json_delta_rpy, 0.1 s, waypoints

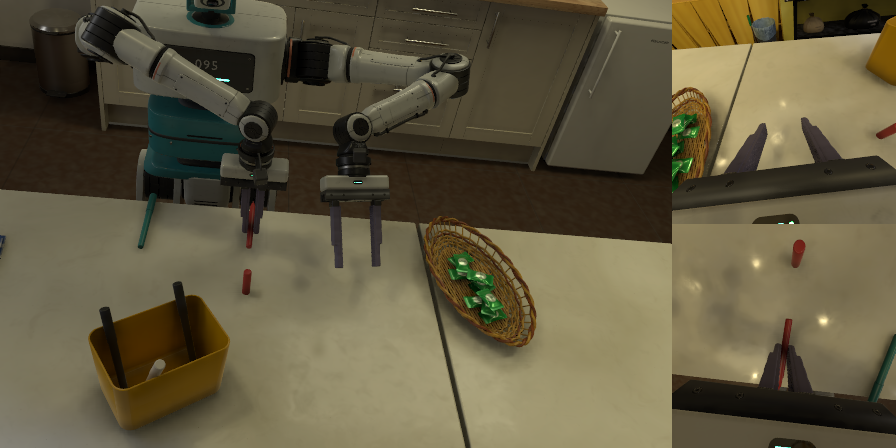R 398 121 941, -1 1 -100, -2 -100 -1, 12. L 531 330 986, 69 11 -71, 15 -99 0, 64. Camera 1456 103 1855, -76 14 -64, 6 99 15

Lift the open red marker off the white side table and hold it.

{"right": {"position": {"x": 18.1, "y": -18.5, "z": 43.1}, "rotation": {"roll": 3.2, "pitch": 3.7, "yaw": -5.3}, "grip": 0.08}, "left": {"position": {"x": -0.2, "y": -0.4, "z": 0.3}, "rotation": {"roll": 0.1, "pitch": 0.2, "yaw": 0.1}}}
